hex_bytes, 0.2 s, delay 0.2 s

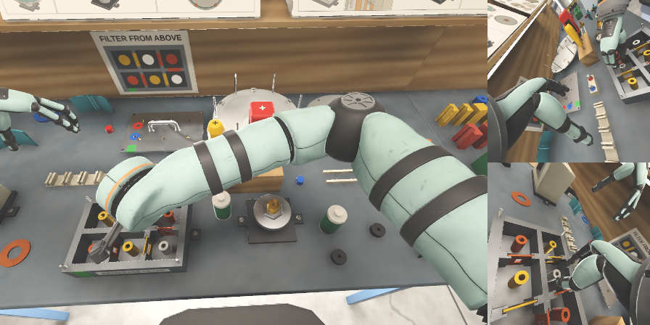R -212 433 202, -4 100 2, -74 -4 67, 13, tips 13 22 104, 13 58 106, 6 37 62. L -361 330 298, 0 100 0, -87 1 -49, 81, tips 13 10 103, 20 -89 104, 6 -89 105. Base. Head -3 46. Camera 1348, 1 81 59, 100 -1 0

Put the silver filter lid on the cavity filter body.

6D96CC6E68608107C0D598008008008008008008008008007AD6A486C7C581B65C4FC8017A38037FF86380480085C800800800800800800
